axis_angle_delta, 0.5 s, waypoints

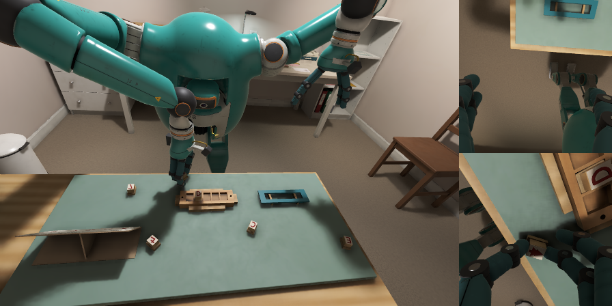R 355 -61 44, 0 0 -100, 91 -41 0, 23, tips 0 -16 146, 12 32 146, -12 16 147. L 296 327 271, 0 0 -100, 0 -100 0, 126, tips 0 75 145, 12 -74 147, -12 -74 147. Base. Camera 810 -34 504, -76 17 -63, 14 99 11

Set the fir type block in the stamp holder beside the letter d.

right position: 3.6 1.1 3.2; rotation: 0.00 0.00 1.00 19.9; gripper: 0.8; thumb: 0.0 0.5 -0.2; index: 0.0 0.0 0.0; middle: 0.0 -1.1 -0.4
left position: 0.0 0.0 0.0
base: 0.0 0.0 0.0
